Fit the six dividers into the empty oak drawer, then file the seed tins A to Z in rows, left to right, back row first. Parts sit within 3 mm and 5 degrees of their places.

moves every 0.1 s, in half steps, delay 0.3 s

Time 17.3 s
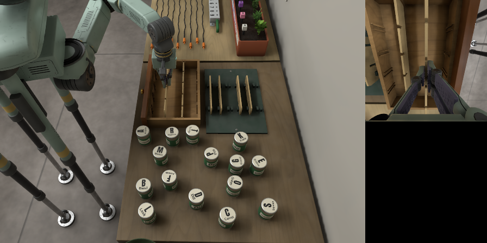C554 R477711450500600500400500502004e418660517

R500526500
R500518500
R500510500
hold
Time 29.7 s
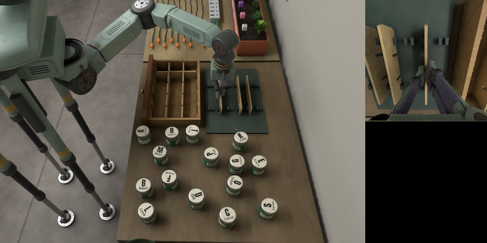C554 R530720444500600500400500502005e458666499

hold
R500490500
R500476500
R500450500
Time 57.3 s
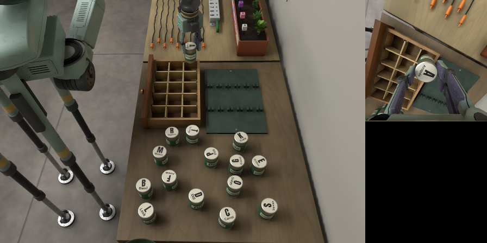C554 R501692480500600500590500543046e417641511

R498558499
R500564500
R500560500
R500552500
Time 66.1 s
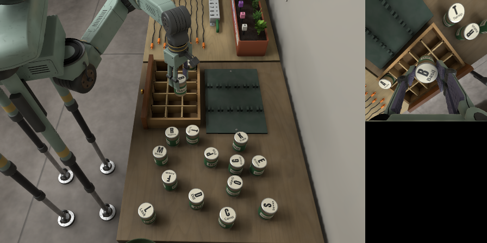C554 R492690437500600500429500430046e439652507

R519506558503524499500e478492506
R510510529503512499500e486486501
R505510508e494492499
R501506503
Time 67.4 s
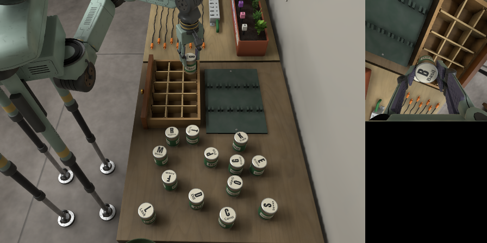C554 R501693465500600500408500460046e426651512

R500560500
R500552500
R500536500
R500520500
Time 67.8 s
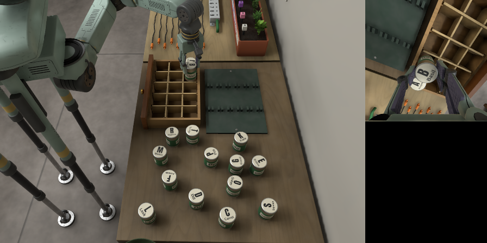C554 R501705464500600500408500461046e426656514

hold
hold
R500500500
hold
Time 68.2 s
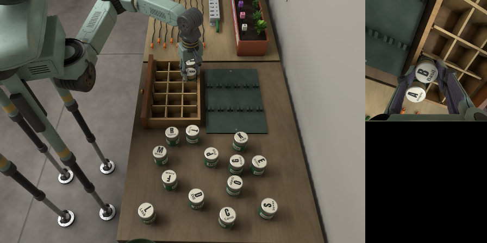C554 R501713465500600500408500461046e426660515

hold
hold
R500500500500500500510
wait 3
R500496500
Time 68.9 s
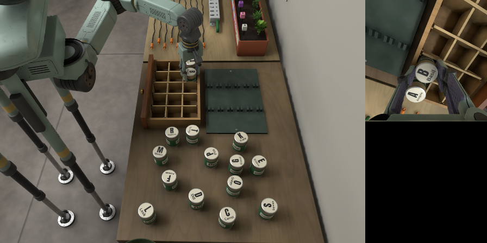C554 R501713465500600500408500461049e426660515

R500490500
R499478497500498500500
R501460491500496500500
R505454473500490500500
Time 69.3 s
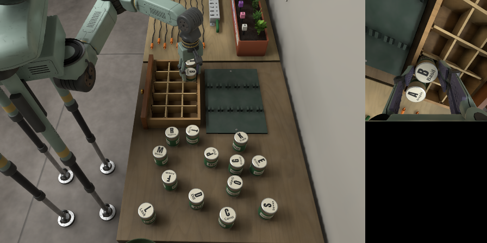C554 R501712465500600500408500461057e426660515

R511470439500480500500
R518486404500468500509
R524496374499458502500
R525500364500454500500
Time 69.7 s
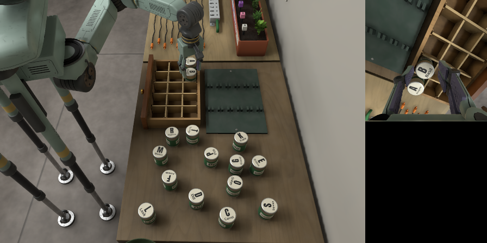C554 R501705461500600500410500456057e428656513

R526500355500450500500e603482429
R524500358500450500500e603500424
R525500357498450499500e598496414
R526500355498450499500e596506406
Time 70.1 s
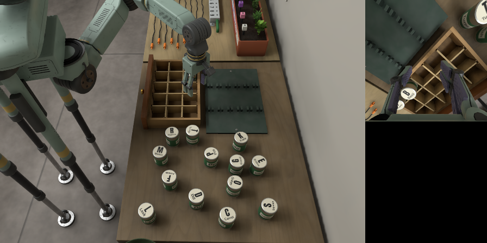C554 R506704435499600500427500431066e444648503

R527500358498452499500e588510399
R525502357498450499500e578502388
R528502356498450499500e564486377
R526500359498450499500e550484376
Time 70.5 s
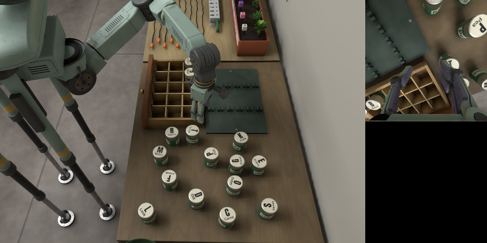C554 R511703405499600500456500410066e465648486

R528498356499450497500e552510370
R527500358499452497500e546526369
R527502358498450499500e532522365
R527502360498450499500
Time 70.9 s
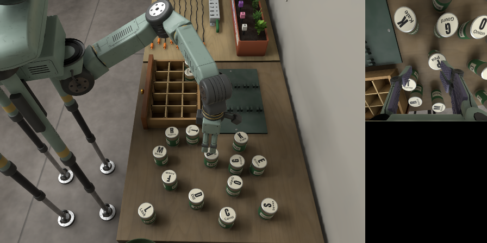C554 R517704375499600500491500400066e479646460

R527500358499450497500
R526500362499452497500
R524502377499458497500
R521504403499466497500
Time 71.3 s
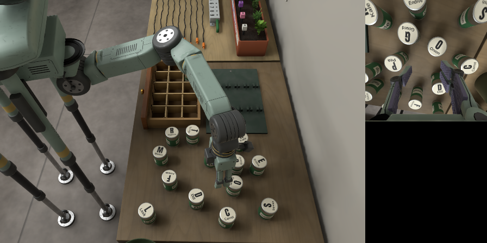C554 R522704345499600500526500403066e486650431

R514510438499478497500
R510514471499488497500
R508514491
R505510499
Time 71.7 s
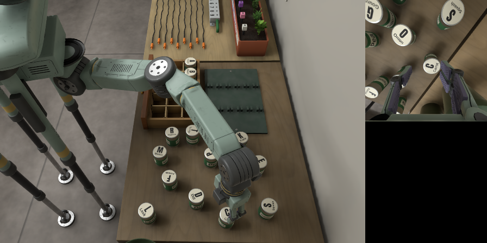C554 R526704322499600500552501414066e482654401

hold
hold
hold
hold
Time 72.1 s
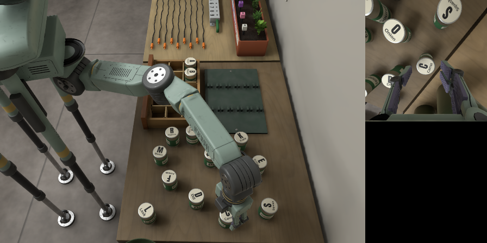C554 R527706319500600500554500416066e480656396

R499502502
R499508502
R499518502
R502526501
R502530501
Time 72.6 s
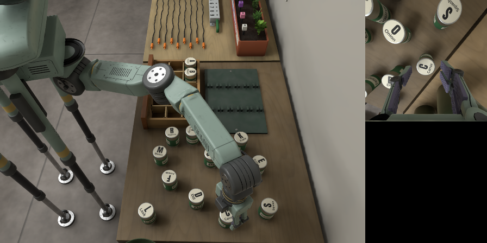C554 R527707319500600500554500416066e481656396

R500530500500502500478
R498522499
R500512500
hold
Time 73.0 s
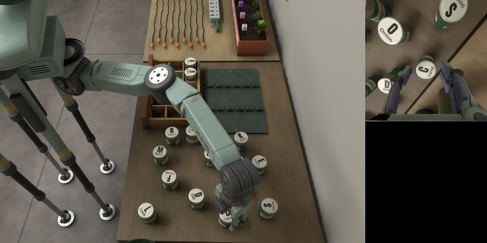C554 R527711320500600500554500416066e482658397

hold
hold
hold
R500500500500500500496
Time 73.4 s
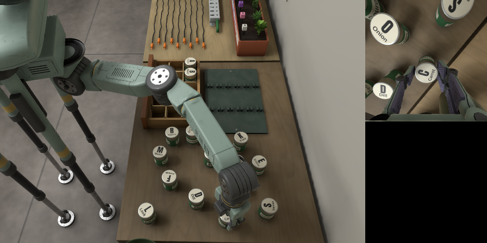C554 R527714320500600500554500416047e482659398

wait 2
R500488500
R500472500
R500438500
R498410503
R496400519500508500500
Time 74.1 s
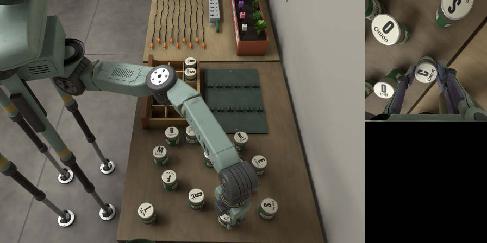C554 R527713320500600500554500416046e482659398

R492414542500516500500
R486446578500530500500
R479474609502544501500
R473494631501552503500
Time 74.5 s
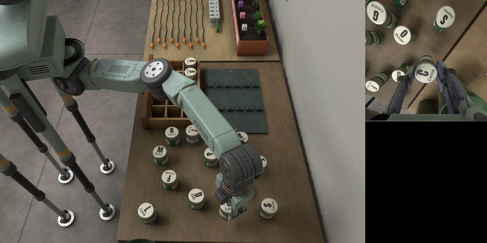C554 R527696322500600500550500414046e480652397

R472500637501554503500
R470500640501556503500
R470500640501558503500
R472500637501558503500
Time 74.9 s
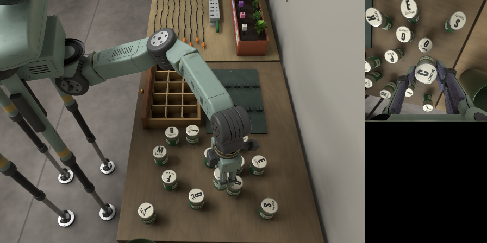C554 R522690344501600500522499402046e483645421

R474502638502556501500e473518628
R473500640502556501500e465526626
R472500637502556501500
R472502637503556502500
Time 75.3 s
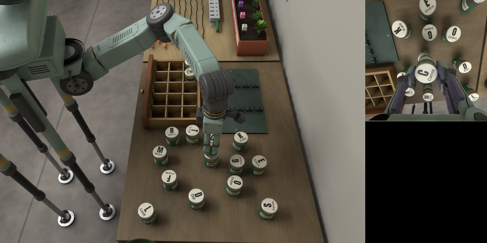C554 R516690373501600499481499402046e481644452

R472502641503556502500
R472500641501556503500e423518606
R473500640501558503500e409504597
R473500640502558501500e398494588
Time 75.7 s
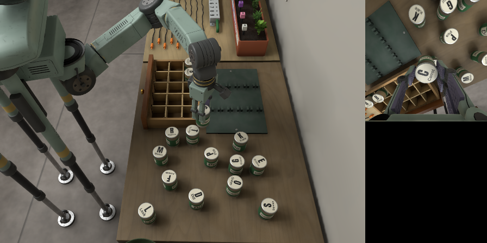C554 R510690402501600500444501417046e471649477

R474500633502554501500e403504577
R476500618501548503500e408496561
R480504600501542503500e424502545
R487506565502526501500
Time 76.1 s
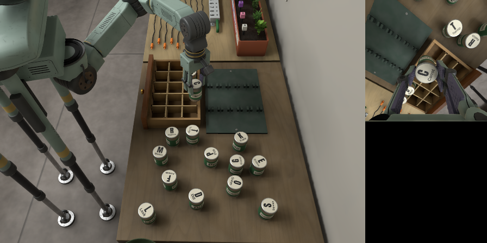C554 R504690431501600500416501446046e453651498

R495510536500514500500
R497510512
R500508504500502500500
hold
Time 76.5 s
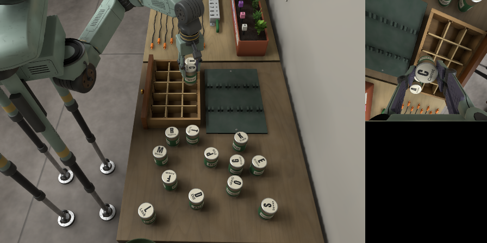C554 R500691448500600500405500469046e437652508

hold
hold
R498504499
R499512497
R501528498
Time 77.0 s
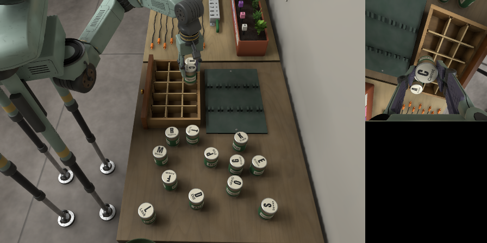C554 R500692449500600500405500470046e436654509

R500544500
R500558500
R500566500
R500562500
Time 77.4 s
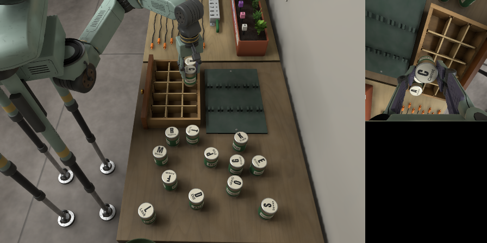C554 R500695449500600500405500470046e437655510

R500554500
R500534500
R500518500500502500500
R500506500
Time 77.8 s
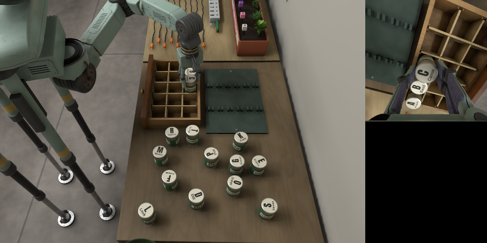C554 R500706449500600500405500470046e436661511

hold
hold
R500502500500500500510
hold
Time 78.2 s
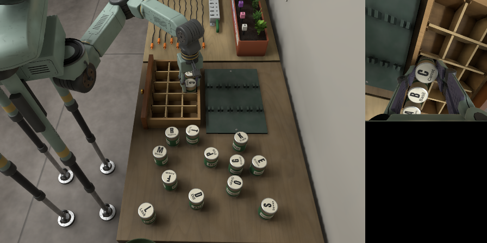C554 R500713449500600500404500471046e436664512

hold
hold
R500494500
R500486500
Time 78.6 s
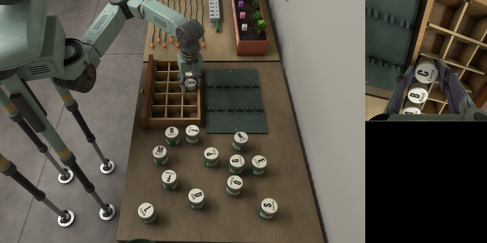C554 R500713449500600500404500471055e436664512

R500472496
R500456488500498500500
R502454466500496500500
R502472434500492500500
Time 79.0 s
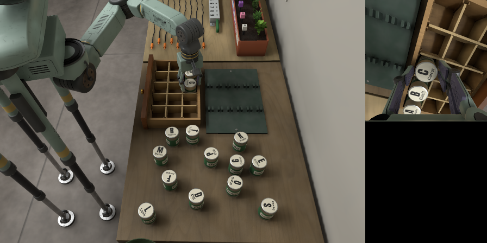C554 R500711449500600500404500471056e436663512

R505488398500488500510
R505498375500484500500
R504500360500482500500
R504500356500482500500
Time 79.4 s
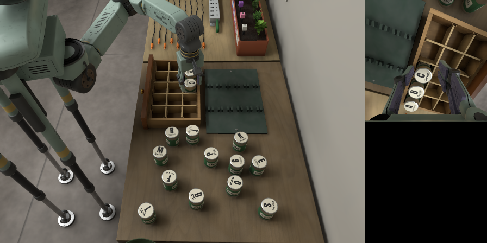C554 R501704439500600500406500467056e441658508

R504500356497482501500
R504500353497482501500
R504500356498482499500
R506498357498482499500e567490384
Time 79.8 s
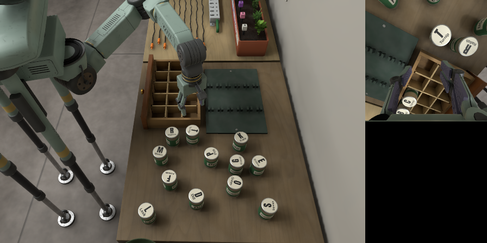C554 R502704411500600501411500455066e459651493

R505500351498482499500e571520377
R504500353498482499500e562526372
R505502354498482499500
R506500357498482499500
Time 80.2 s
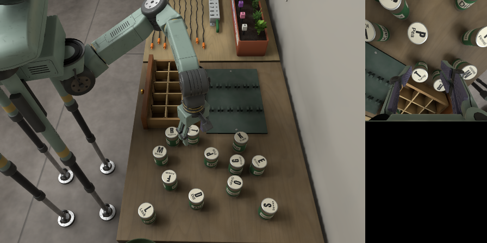C554 R503703381499600500417500444066e474646470

R505500363498484499500
R506502378499486497500
R505506410499488497500
R505510445
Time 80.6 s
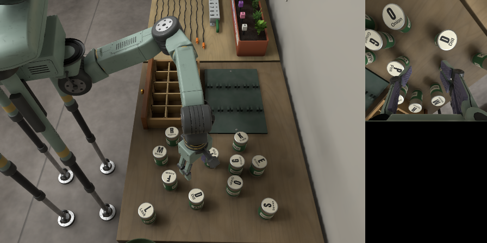C554 R504704351499600500425499434066e485649442

R504514477
R504512493
R503508499
hold
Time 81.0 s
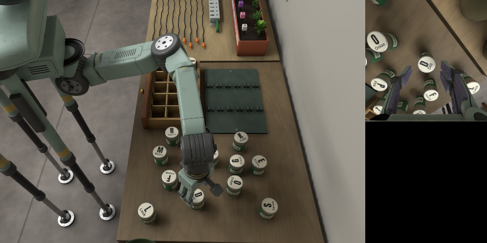C554 R504705334500600501430500429066e485650423

hold
hold
R499502502
R499508502500498500500
R499518502
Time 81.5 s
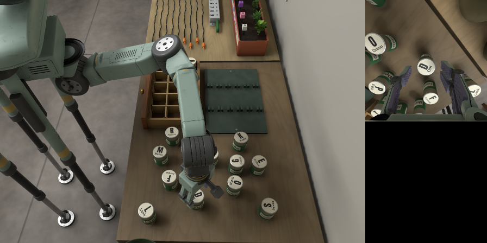C554 R504706334500600500430500429066e486651422

R502526501
R502532501
R500530500499500502477
R500520500
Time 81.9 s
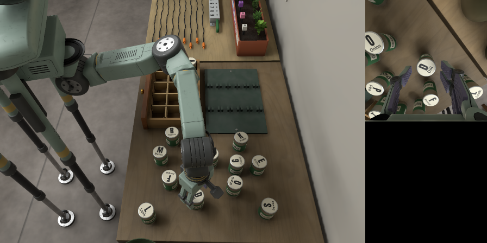C554 R504708334500600500430500428066e486652423

R500512500
hold
hold
hold
